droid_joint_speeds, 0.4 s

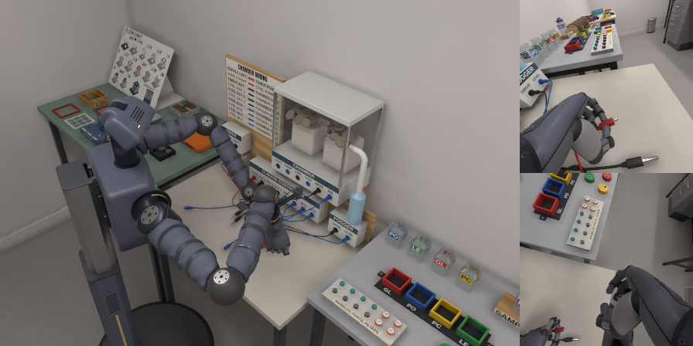R joints 119 81 -106 127 -90 97 -40, 411 -339 1059, 17 49 -85, 0 -87 -50, 9, tips 18 30 106, 18 64 108, 7 43 74, -10 40 66, -22 39 60. L joints 97 -3 -135 82 -25 7 162, 458 -162 846, -33 -22 -92, -56 83 1, 0, tips 18 -38 105, 18 -59 107, 6 -45 62, -10 -42 56, -22 -42 51. Torso joints 702. Base. Camera -143 -1209 2133, 39 69 -61, 88 -48 1

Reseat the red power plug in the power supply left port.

[0.00, 0.00, 0.00, 0.00, 0.00, 0.00, 0.00, 0.90, 0.000, 0.000, 0.000, 0.000, 0.000, 0.000, 0.000, 0.000, 0.000, 0.000, 0.000, 0.000, 0.000, 0.000, 0.000, -0.30, -0.15, -0.05, -0.50, 0.06, 0.02, -0.02, 1.00, 0.000, 0.000, 0.000, 0.000, 0.000, 0.000, 0.000, 0.000, 0.000, 0.000, 0.000, 0.000, 0.000, 0.000, 0.000, 0.000, 0.000, 0.000, 0.000]
